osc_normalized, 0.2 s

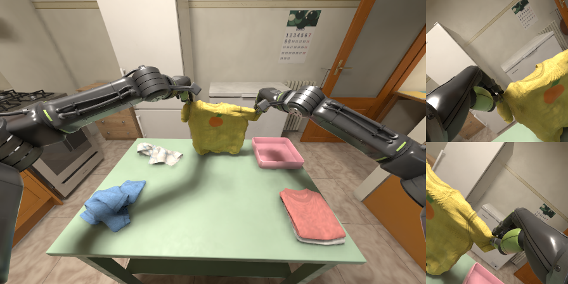R 667 -167 1073, 55 14 -82, 80 21 57, 0, tips 15 37 124, 21 51 126, 2 48 125, -13 47 122, -28 49 109. L 653 108 1114, 55 -10 -83, -82 16 -56, 0, tips 14 -40 124, 22 -52 126, 2 -47 123, -13 -47 122, -28 -49 109. Base. Camera 112 2 1306, 81 2 -58, 2 -100 0

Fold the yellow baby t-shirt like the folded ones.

[-0.102, -0.003, -0.130, 0.000, 0.000, 0.000, 1.00, 0.000, 0.000, 0.000, 0.000, 0.000, 0.000, 0.000, 0.000, 0.000, 0.000, 0.000, 0.000, 0.000, 0.000, 0.000, -0.107, -0.004, -0.121, 0.000, 0.000, 0.000, 1.00, 0.000, 0.000, 0.000, 0.000, 0.000, 0.000, 0.000, 0.000, 0.000, 0.000, 0.000, 0.000, 0.000, 0.000, 0.000, 0.000, 0.000, 0.000]
